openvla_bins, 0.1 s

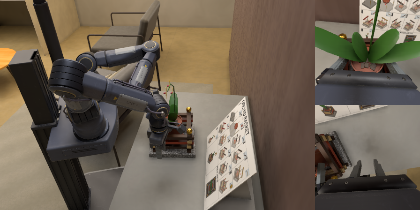R 14 184 1026, 6 80 59, -29 58 -76, 36. L 66 75 1242, 83 53 18, -21 59 -78, 110. Base. Camera 937, -6 -80 -59

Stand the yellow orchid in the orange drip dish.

128 128 128 128 128 128 85 116 120 125 128 128 128 255 128 128 128
